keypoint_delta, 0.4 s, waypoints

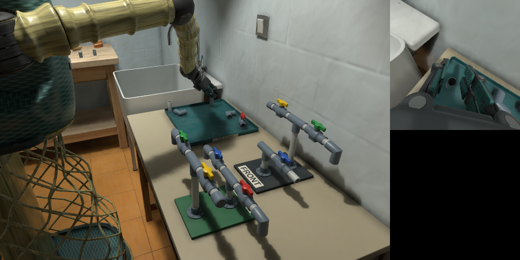R 86 561 1462, 56 71 44, 62 -1 -78, 36. Base. Camera 653, -1 48 88, 100 2 0

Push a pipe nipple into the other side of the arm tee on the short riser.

R499529499500499500500499500 B500500500
